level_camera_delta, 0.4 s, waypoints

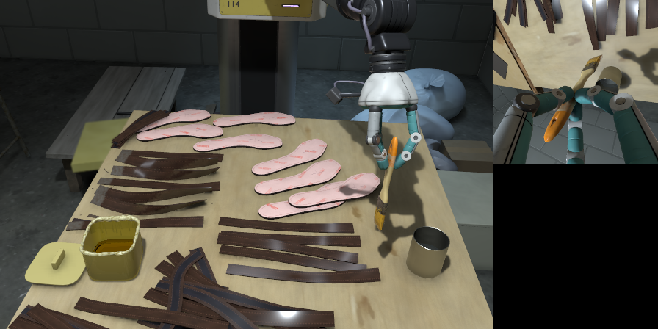R 241 465 680, 4 89 -46, 74 29 61, 6, tips 0 -12 146, 7 4 143, -11 6 146. Camera 704, 0 57 82, 100 0 0

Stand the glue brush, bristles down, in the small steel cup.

R615499500499492501494t500505498i500499500m504494497
